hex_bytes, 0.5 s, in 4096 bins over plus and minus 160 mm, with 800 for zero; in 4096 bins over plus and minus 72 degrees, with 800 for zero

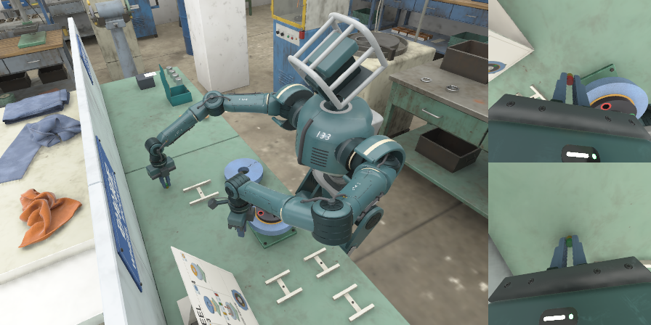R -404 889 956, 0 100 0, 79 0 61, 11. L -58 802 616, -1 100 0, 28 1 96, 12. Base. Camera 912, -4 63 77, 100 6 0

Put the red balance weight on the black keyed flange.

800800800800800800FFF62EB5C6058037FD44FFFF800800800
